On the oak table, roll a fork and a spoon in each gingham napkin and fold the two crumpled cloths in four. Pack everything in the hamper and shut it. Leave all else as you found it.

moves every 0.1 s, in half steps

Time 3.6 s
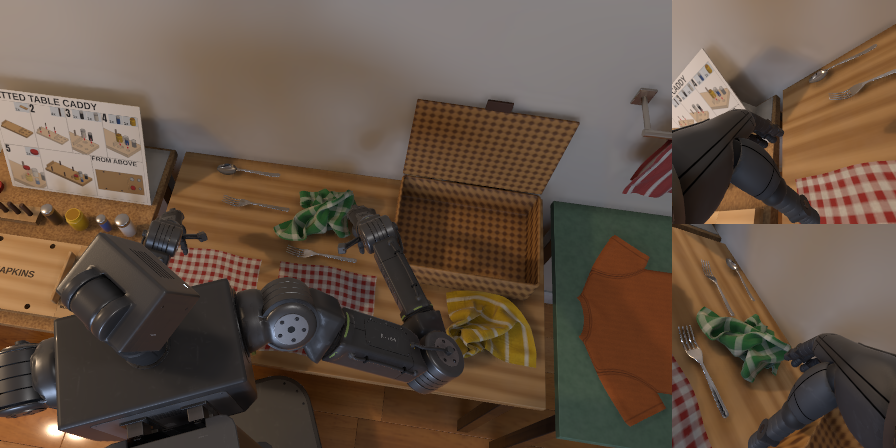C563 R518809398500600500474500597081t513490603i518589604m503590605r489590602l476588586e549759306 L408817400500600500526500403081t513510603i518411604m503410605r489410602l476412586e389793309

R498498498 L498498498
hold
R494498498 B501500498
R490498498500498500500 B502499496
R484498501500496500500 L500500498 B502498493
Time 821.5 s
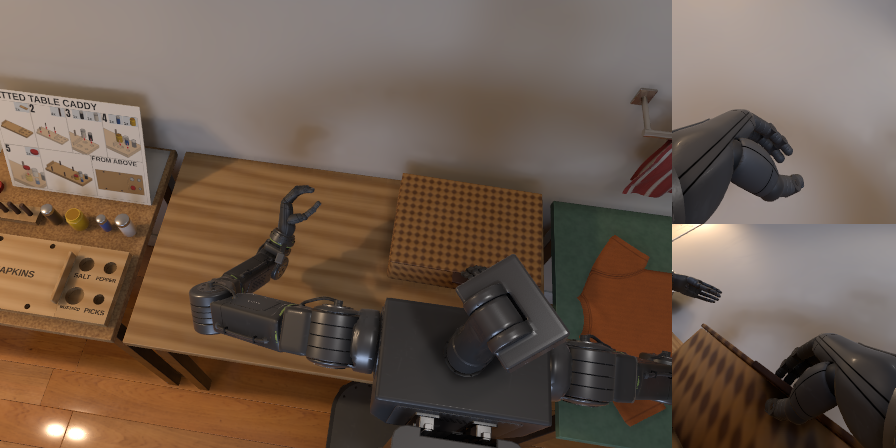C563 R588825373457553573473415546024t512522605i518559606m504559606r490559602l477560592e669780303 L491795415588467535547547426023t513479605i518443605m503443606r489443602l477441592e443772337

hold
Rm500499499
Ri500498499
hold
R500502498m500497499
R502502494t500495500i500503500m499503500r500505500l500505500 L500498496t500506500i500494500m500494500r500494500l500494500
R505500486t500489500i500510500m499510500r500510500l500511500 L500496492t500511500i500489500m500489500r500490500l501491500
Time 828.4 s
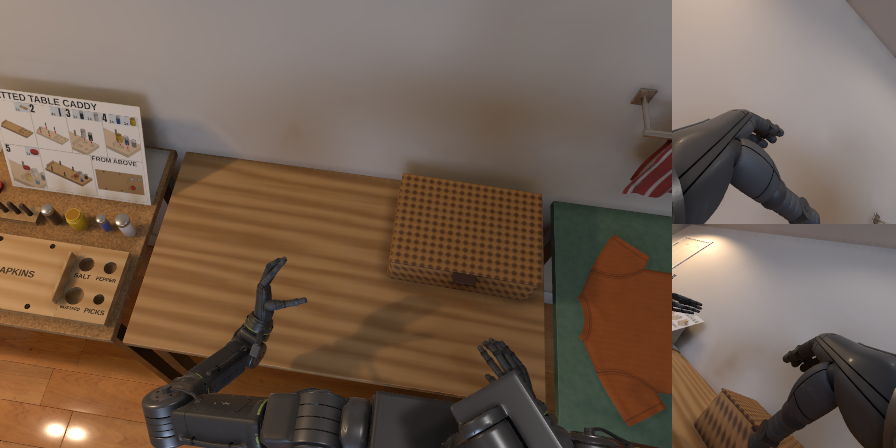C563 R586798315458553573473415546081t513489603i518586605m503589605r490590602l477587587e675759254 L481791358588467535547547426081t513510603i518411604m503410605r489410602l477413586e430765283

done
